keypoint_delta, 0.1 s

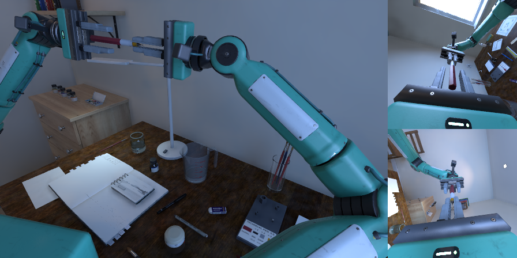R -122 62 505, -93 -8 36, 7 -100 -3, 9. L -204 55 535, 93 7 -36, -10 99 -6, 36. Base. Camera 650, 0 48 88, 100 -1 0

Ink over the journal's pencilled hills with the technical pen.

R500500500501491500500509500 L499500500504464503497535499 B500500500
